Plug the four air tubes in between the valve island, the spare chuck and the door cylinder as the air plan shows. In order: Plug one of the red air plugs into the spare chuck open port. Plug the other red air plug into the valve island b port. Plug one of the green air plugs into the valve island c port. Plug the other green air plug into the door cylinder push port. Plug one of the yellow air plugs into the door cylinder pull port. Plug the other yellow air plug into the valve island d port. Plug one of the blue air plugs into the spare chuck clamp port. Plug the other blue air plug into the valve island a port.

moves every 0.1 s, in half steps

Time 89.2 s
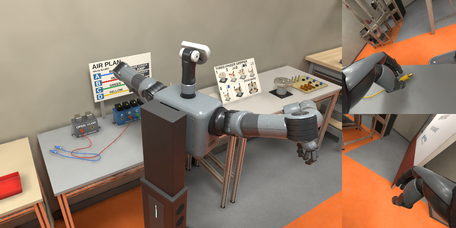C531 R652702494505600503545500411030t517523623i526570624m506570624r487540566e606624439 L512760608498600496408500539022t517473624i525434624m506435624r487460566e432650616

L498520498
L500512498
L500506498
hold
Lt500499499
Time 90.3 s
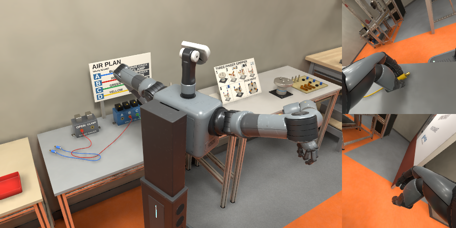C531 R652702494505600503545500411030t517523623i526570624m506570624r487540566e606623439 L512763607497600496408499539013t516469624i525439625m506440625r487460566e432652616

Lt500495500i500505500m500505500
Lt501500500m500499500
Lt501489497i500504499m500504498r500500499
Lt502480493i499508497m500508496r500500497
Lt503472489i499511495m500512494
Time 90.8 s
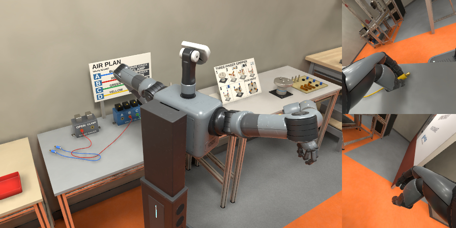C531 R652702494505600503545500411030t517523623i526570624m506570624r487540566e606624439 L512763607497600496408499539009t516467623i525442625m506442624r487460565e432652616

L500500502t503474490i499512495r500500497
L498486502t503474490i499513495m500513494r500500497
L496472506500502498500t503477492i499511496m500511495r500500497
L487462511500516498500t503482494i499509497m500509496r500500497
L479458518500534500500r500500497
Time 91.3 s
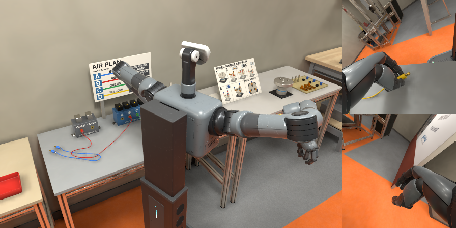C531 R652702494505600503545500411030t517523623i526570624m506570624r487540566e606624439 L510757609498600496411500546009t516467623i525442625m506442624r487460560e432647615

L470460526500548502500t503481493i499510496
L463466533500556502500t503478492i499511496m500511495r500499498
L459472539500560500500t503476490i499513495m500512494
L457476543500562500500t503475490m500513494r500499499
L453480543500564502500r500499499
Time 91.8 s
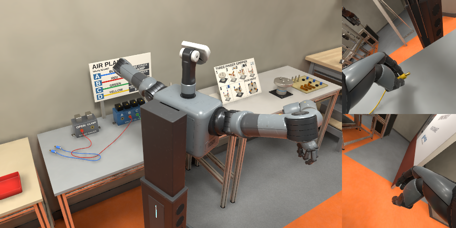C531 R652702494505600503545500411030t517523623i526570624m506570624r487540566e606624439 L499748619497600497446500584008t516466623i525442625m506442624r487459557e433643615

L451484542502564502500r500499499
L451488542502562502500
L451490544502562502500e513510513
L450494546502564502500e515510515
L448496546502564502500
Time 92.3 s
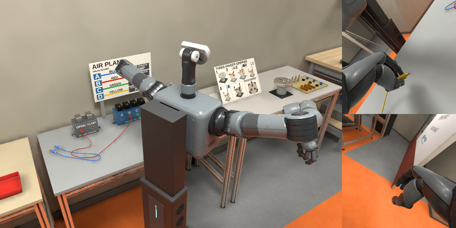C531 R652702494505600503545500411030t517523623i526570624m506570624r487540566e606624439 L486745631496600500502500600008t516466623i525442625m506442624r486458557e435646618

L447500544502564502500
L446502546502564502500
L448504548502562502500
L448506550502562502500
L450510548502562502500
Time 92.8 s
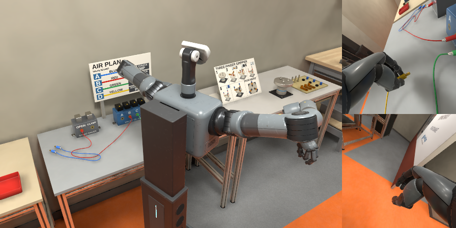C531 R652702494505600503545500411030t517523623i526570624m506570624r487540566e606623439 L472746644497600502556500583008t516466623i525442625m506442624r486458557e437647620

L452512547504558502500
L459514541504550502500
L467514536502540502500
L478514528502528502500
L484514521502516500500
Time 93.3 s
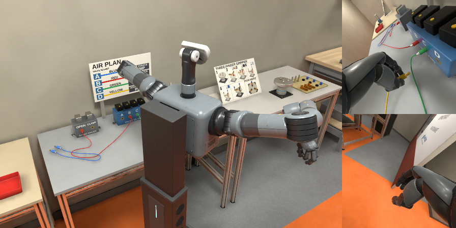C531 R652702494505600503545500411030t517523623i526570624m506570624r487540566e606623439 L463750653497600504582500558008t516466623i525442625m506442624r486458557e437648620

L491508511t503478492i499512496m500511495
Lt503482494i499509497m500509496r500499499
hold
L500500500
Lt502482494
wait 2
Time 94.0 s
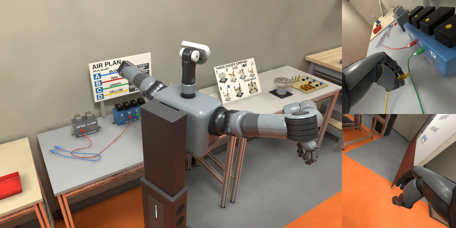C531 R652702494505600503545500411030t517523623i526570624m506570624r487540566e606623439 L462750654497600504583500557009t517467624i525442625m506442625r486457556e437648620

L493500512500502500500
L486500523
L481502537500504500500
L477504546498504500500
L474504548498504500500
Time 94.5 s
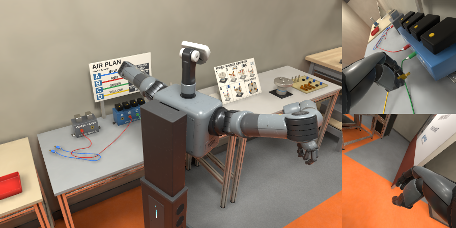C531 R652702494505600503545500411030t517523623i526570624m506570624r487540566e606623439 L458751661497600503584501554009t516467624i525442625m506442625r486457556e438650621

L475504546500504498500
L479502537
L484500527
L489500519
L493500514
